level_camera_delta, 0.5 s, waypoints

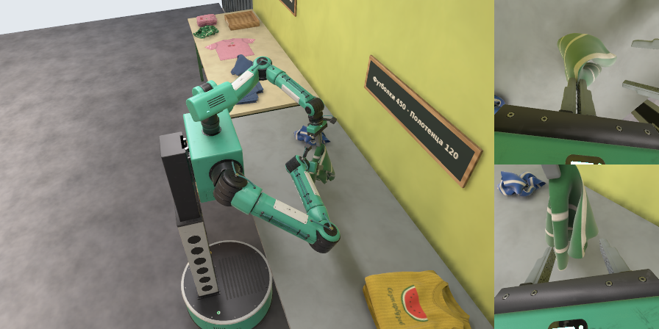R 258 1217 1295, 51 61 61, 83 -18 -52, 69. L 297 1163 1402, 17 98 -14, -67 0 -74, 4. Base. Camera 2297, -4 68 74, 100 6 0

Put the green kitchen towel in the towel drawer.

R516504502514495519504 L500500500500500500496 B500500500
